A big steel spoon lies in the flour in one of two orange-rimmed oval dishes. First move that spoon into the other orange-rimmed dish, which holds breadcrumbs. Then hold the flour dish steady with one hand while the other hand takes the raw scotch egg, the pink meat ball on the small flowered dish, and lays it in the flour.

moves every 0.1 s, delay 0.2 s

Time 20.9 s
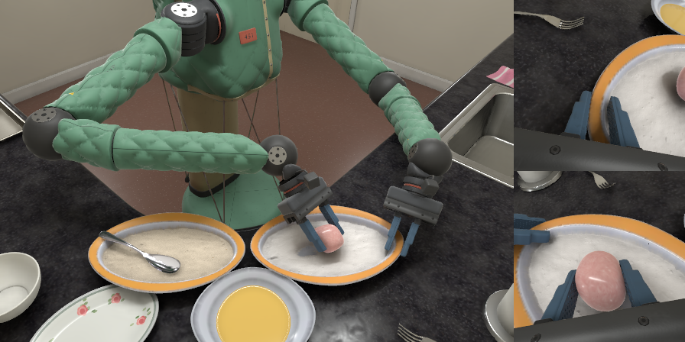C541 R541679392552565445427500431051e387638443 L574681388461564433413499549023e607674548

R500498502 L500498502
hold
hold
hold
R500498502500500500533
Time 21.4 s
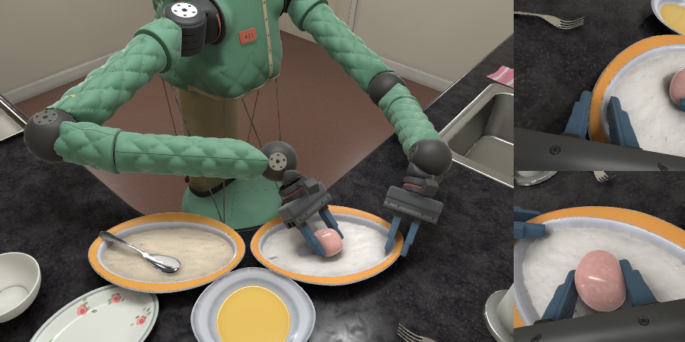C541 R541681392553565445428500431051e387639443 L574681388461564433413499549023e607674548

hold
hold
R500498501
hold
R498491503
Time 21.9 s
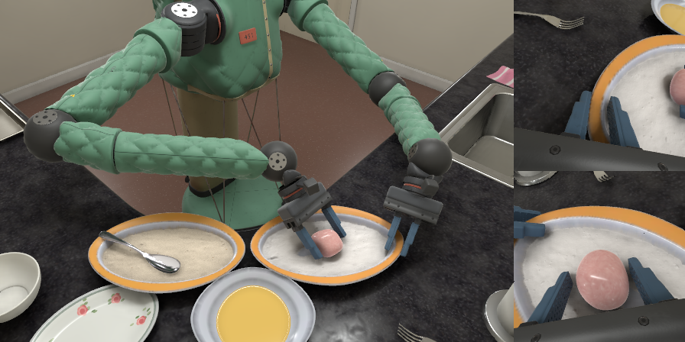C541 R541681393553565445427500431083e387639443 L574681388461564433413499549023e607674548

R496481506
R492469510499501500500
R489461513 L499498501
R487457515
R485455516e491488504
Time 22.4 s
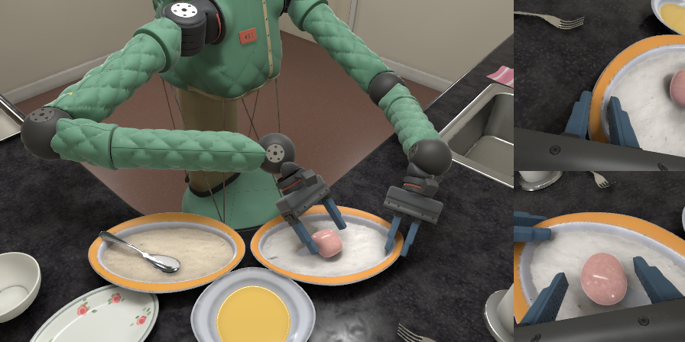C541 R539675394552564444427500432084e385637444 L574681388461564433413499549023e607674548

R485456516
R486459515 L500498501
R488466514
R490471512
R493481508
